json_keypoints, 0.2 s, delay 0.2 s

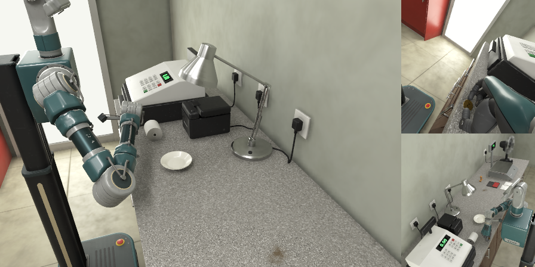R 242 -7 22, -10 -1 -99, -1 100 -1, 10, tips 18 29 107, 18 64 108, 7 44 64, -10 41 57, -22 41 52. Camera 220 -1109 679, 26 82 -50, 95 -31 -2
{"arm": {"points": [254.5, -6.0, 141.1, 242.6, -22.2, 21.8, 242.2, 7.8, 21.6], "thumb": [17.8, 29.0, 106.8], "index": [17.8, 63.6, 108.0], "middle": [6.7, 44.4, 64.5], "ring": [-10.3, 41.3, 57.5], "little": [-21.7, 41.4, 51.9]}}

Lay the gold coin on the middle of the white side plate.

{"arm": {"points": [317.8, -68.1, 159.3, 304.8, -79.2, 40.1, 305.8, -59.2, 39.8], "thumb": [17.3, 31.6, 104.6], "index": [18.7, 59.3, 106.4], "middle": [6.7, 44.5, 64.5], "ring": [-10.4, 41.5, 57.4], "little": [-21.1, 40.6, 52.4]}}
